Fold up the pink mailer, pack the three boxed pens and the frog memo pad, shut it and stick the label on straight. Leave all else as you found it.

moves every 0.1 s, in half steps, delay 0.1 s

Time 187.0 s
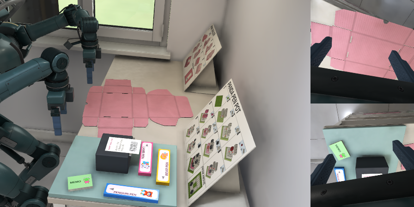C531 R432645455500600500490500599110e381604401 L442644541499600500489500599110e413599610

hold
B500502499
B501506498
B503512496
B504519494
B505524492
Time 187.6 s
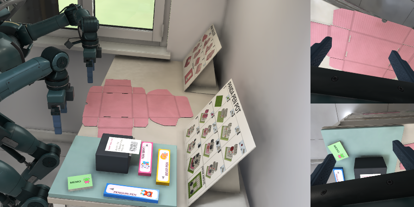C531 R431645457500600500491500600110e381604403 L442644544499600500490500599110e413599612

B506529491
B507532489
B508535488
B508536488
B508537488
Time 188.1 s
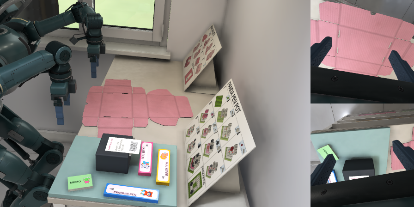C531 R431645470500600500495500600110e378604417 L445644556499600500493500600110e418599624

B507536488
B507534489
B507530490
B506526491
B504522492
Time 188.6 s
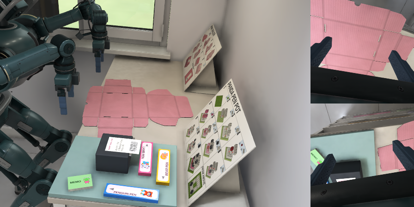C531 R430645485500600500499501600110e376604434 L448644570499600500497500600110e424599640

B503516495
B502510497
hold
hold
R503504505500500500460 L503504505500500500460 B500500500
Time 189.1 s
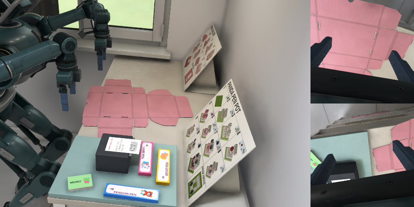C531 R430645489500600499500501600110e375604441 L449644575499600500499500600110e427599646

R528520534500500500460 L531526538500500500460
R555536565500500500460 L558552574500500500460
R568544582500498500460 L574566593500500500460
R569546584502500499460 L574566593500500500460
R569548584502500499460e588468565 L573564594499500498460
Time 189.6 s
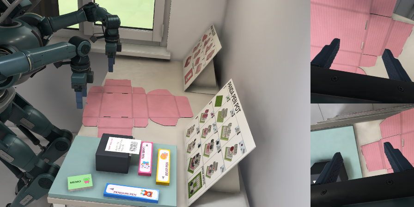C531 R441652502500600499499501600075e386597447 L461654589499600500499500600078e426605654

R569548584502500499460e585476572 L570562589499500498460
R567546585502500499460e584488575 L545540557502500499460
R563552578502498499460e578502572 L517522520502500499460
R541572550502500499460e557520547 L502542499502500499460
R516592518502500499465e536534520 L499580498500500500463
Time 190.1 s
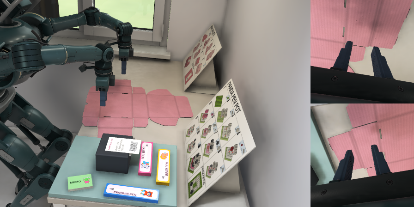C531 R458666522500600499499501600030e409593466 L472666604500600500499500600033e425613662

R506588501e521534503 L499586498
R502566499 L499566498
R500534500 L500534500
hold
hold
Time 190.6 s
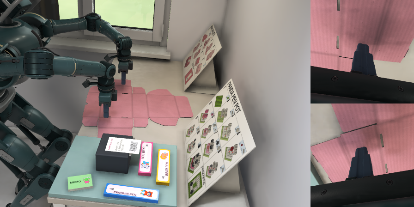C531 R459682523500600500499500600000e415600469 L472682604500600500499500600000e426621663

R500500500
R500506500 L500504500
R500528500 L500522500
R500552500 L500542500
R500554500 L500548500
R500540500 L499538498
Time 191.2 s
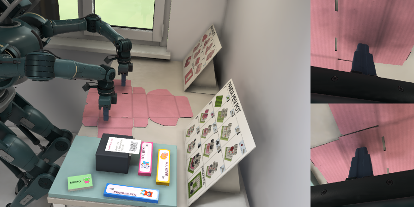C531 R459688523500600500499500600000e417602469 L472686604500600500499500600000e426623663

R500530500 L500524500
R499524503 L501524502
R502518518 L510522515
R502514534 L516518530
R501514547501500502500 L522516543
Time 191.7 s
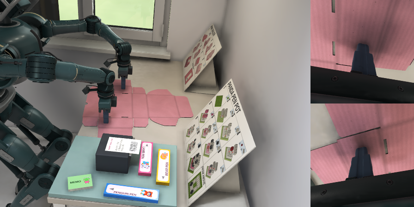C531 R459689524501600500499500600000e418603470 L472689604501600500500500600000e426624663

R500512545 L521516541
R499512529 L515514528
hold
hold
L503514508
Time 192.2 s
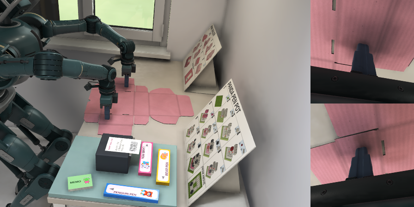C531 R459689531500600499499501600000e421603475 L476689610500600499500501600000e425625665

R500508504501500502540 L500510507
R502486511503500501540 L492488503503498501500
R508464521503498501540 L475466494
R519462538501498502540 L441460473501498494500
R528478553498500501540 L406476460502500492500
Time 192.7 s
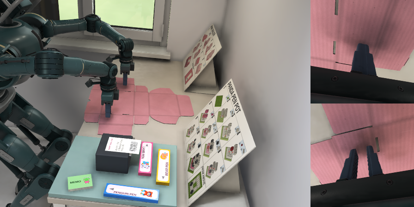C531 R460685534500600500499500600023e421602475 L472685610500600500498500600000e424623666

R532494563498500501540 L391492455502500492500
R533494564497500499540 L389494451500500493500
R532494563497500499540e526502571 L388492450500500493500
R532496558497500499540 L387494451500500493500e508486486
R521504537500500500537 L387494451500500493500e515482474
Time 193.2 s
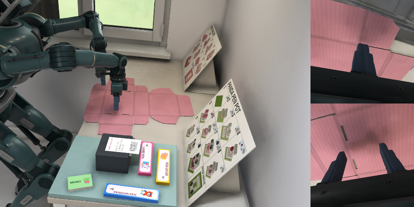C531 R469683549500600498499502600068e428603491 L444682597508600501499499600000e422620669

R507514515500500500500 L395498453499500491500
R501524502 L426528464500500488500
R500528500 L465562477500500486500
R502528499 L491576489499500484500
R500524500 L502570496498500482500
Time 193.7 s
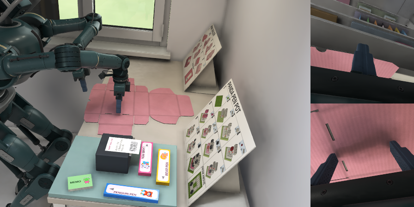C531 R471687553500600497499503600100e430605497 L425689588519598502498499600000e427620661

R499526498 L514554500499500479500
R498532497 L524536501500500477500
R498534497 L534512502501500478500
L536492501500500481500
L526468500
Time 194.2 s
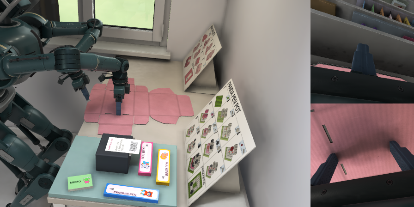C531 R471689553501600499499501600100e431607496 L430699588538593501498499600000e428627657

L514452500
L512444500
L517442501
L528440499499500503500
L540444501500500507500
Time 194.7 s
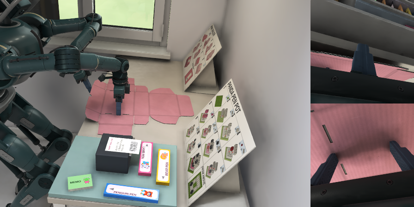C531 R471689553501600499499501600100e431607496 L434686588540592501498499600000e427620659

L554452499500500512500
L564464500501500513500
L571478500500500514500
L573492499499500517500
L572510502499500517500
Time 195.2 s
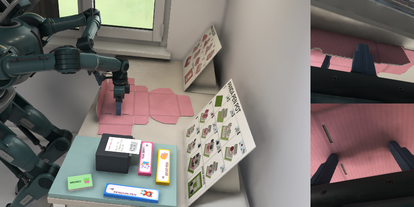C531 R471689553501600499499501600100e431607496 L447677588529596501498499600000e425615662

L567522501500500514500
L546522502499500510500
L522510501499500503500
L489488502499500491500e494484506
L463476504501500483500e489474516
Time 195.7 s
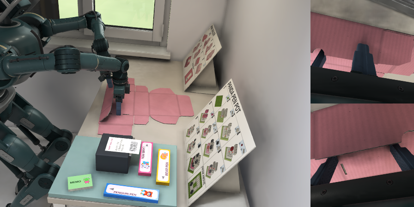C531 R471689553501600499499501600100e431607496 L457679588521598501498499600000e427618660

L437488509500500477500e486482523
L425512519500500477500e485494526
L437534551501500490500
L462542578500500504500
L487540593499500510500
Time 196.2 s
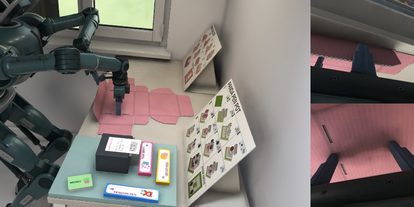C531 R471689553501600499499501600100e431607497 L442680596535593501498499600000e423615667

L509528586500500507500
L544504555502500499500
L573482518500500493500
L579470479500500493500
L567470453
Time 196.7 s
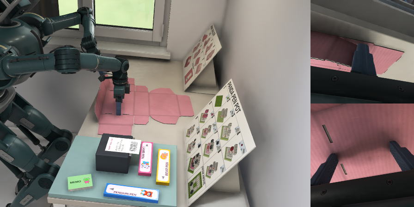C531 R471689553501600499499501600100e431607496 L450682610535594501499500600000e412618682

L545476429501500509500e552478432
L525488419500500519500e553480419
L497502419499500522500
L476514428498500520500
L466520450501500516500
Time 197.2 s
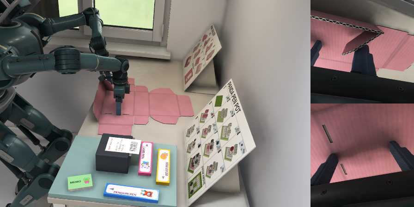C531 R471689553501600499499501600100e431607496 L456678591525597501499499600000e424614665

L471516469500500512500
L482512486
L494504494499500506500
L512478500499500513500
L528448504498500520500
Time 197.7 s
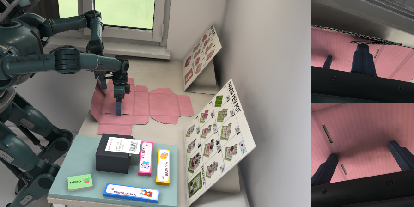C531 R471689553501600499499501600100e431607496 L451680585516599501499499600000e427616658

L543420513500500523500
L558412525500500523500
L574444543500500514500
L585490560
L591516570
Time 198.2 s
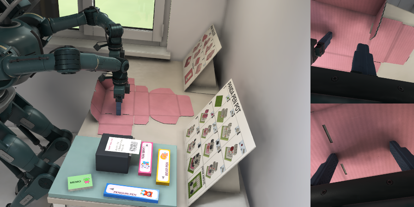C531 R471689553501600499499501600100e431607496 L465663592500600500499500600000e427611656

L593520569
L593520569
L587522568
L570540560
L549562552
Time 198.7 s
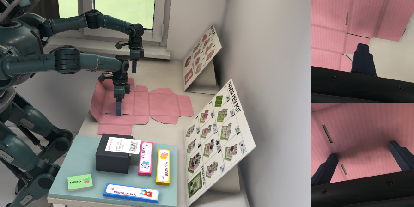C531 R471689553501600499499501600100e431607496 L487668610500600500498500600000e428615656

L538572549
L534572547
L522570528
L510564508500500500500
L505550497
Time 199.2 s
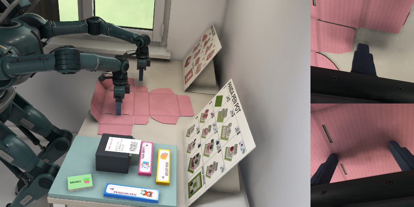C531 R471689553501600499499501600100e431607496 L494685621500600501499499600000e429624656

L504536495
L503520498
hold
hold
L504510488
L505508478
